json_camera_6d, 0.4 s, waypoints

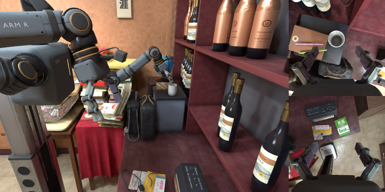R -92 40 459, 32 91 27, -28 36 -89, 106. L 170 -112 1172, 48 75 46, 28 37 -89, 106. Camera 764, 0 -92 -39
{"right": {"position": [-0.092, 0.040, 0.459], "rotation": [0.905, -0.215, -0.366, -0.276, 0.359, -0.892], "gripper": 0.106}, "left": {"position": [0.170, -0.112, 1.172], "rotation": [0.832, -0.553, 0.035, 0.282, 0.368, -0.886], "gripper": 0.106}}

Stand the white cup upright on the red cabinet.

{"right": {"position": [-0.092, 0.040, 0.459], "rotation": [0.905, -0.216, -0.367, -0.276, 0.359, -0.892], "gripper": 0.106}, "left": {"position": [0.190, -0.088, 1.192], "rotation": [0.832, -0.553, 0.035, 0.281, 0.368, -0.886], "gripper": 0.086}}
